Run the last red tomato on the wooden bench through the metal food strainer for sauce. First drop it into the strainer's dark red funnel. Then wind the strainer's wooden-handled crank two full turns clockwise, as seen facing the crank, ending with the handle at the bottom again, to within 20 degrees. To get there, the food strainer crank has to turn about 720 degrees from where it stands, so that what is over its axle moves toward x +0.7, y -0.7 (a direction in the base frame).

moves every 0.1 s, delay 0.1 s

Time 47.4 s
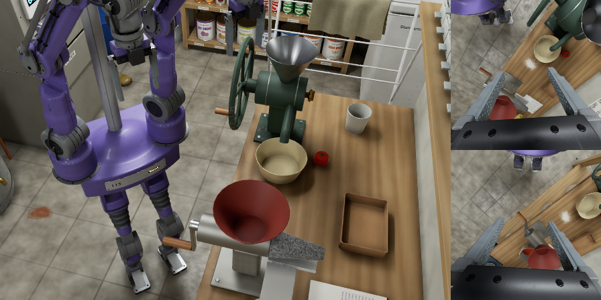C548 R446672452500600500586500550080e380669488 L512669494500600500586500550080e452668534

hold
L503504500500497500500
L508510501500493499500
L513517501500490498500
L518522501500489498500
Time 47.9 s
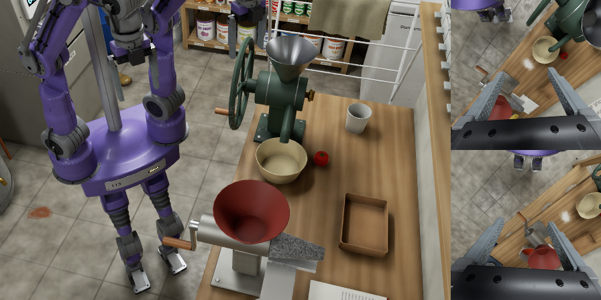C548 R446672452500600500586500550080e380669488 L515673494501600500581499558080e449668536

L521526501500488498500
L522528501500486498500
L523529502500485497500
L523529502500485497500
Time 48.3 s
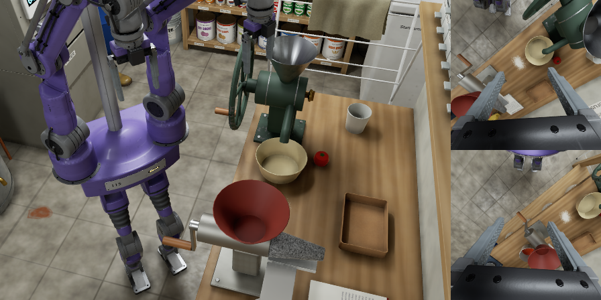C548 R446672452500600500586500550080e380669488 L526687495505600501566496575080e444668538

L523529502499485497500
L523529501499484497500
L523529501500484497500
L523529501500483497500
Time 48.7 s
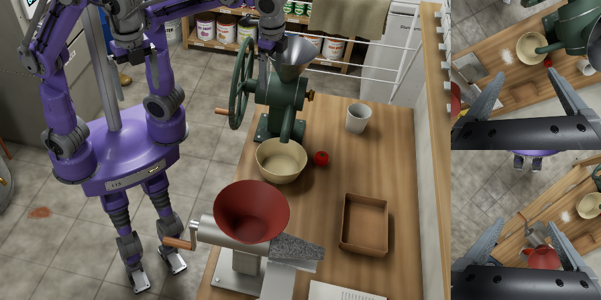C548 R446672452500600500586500550080e380669488 L536700496509600502545495589080e443668538

L523529502500483497500
L523529502500483497500
L523529502500482497500
L523529502500482497500
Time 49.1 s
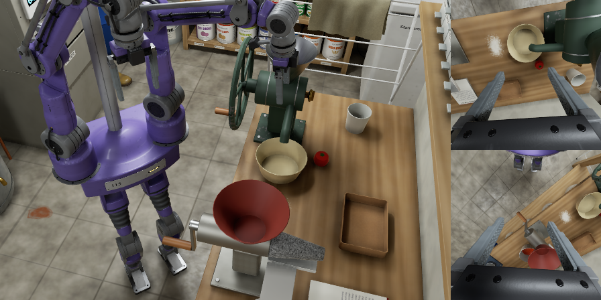C548 R446672452500600500586500550080e380669488 L545711496512599504523493597080e446668537

L523529502500482497500
L522529502499482497500
L522529502499482497500
L523528502500482497500
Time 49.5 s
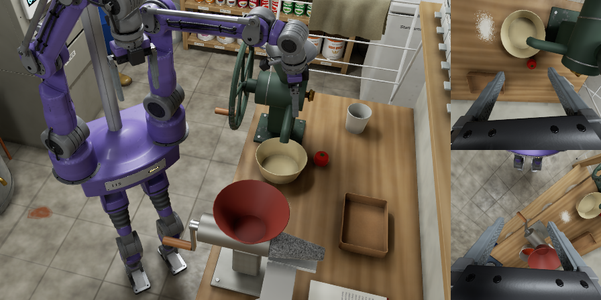C548 R446672452500600500586500550080e380669488 L555724497515599507495494600080e451668535

L523528501500482497500
L523529501500483497500
L522530502500483497500
L521530503500483497500
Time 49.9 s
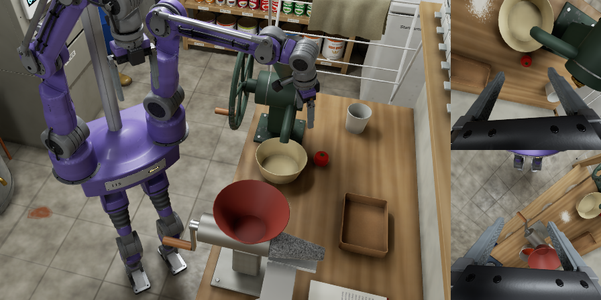C548 R446672452500600500586500550080e380669488 L565737498516598511469494595080e459669532

L521530503500484497500
L520530503500485497500
L519531503500485497500
L518532504499485497500
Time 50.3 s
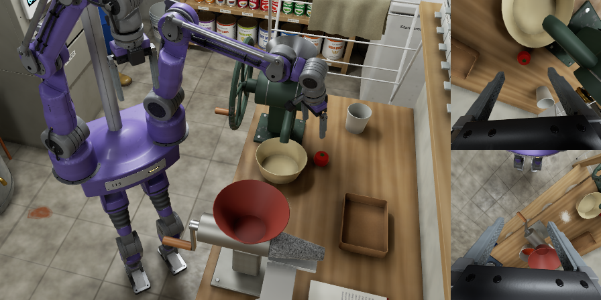C548 R446672452500600500586500550080e380669488 L573751499517597515447496585080e468672528

L517532504499486498500
L516532505500487498500
L514533505500488498500
L513534505500489498500
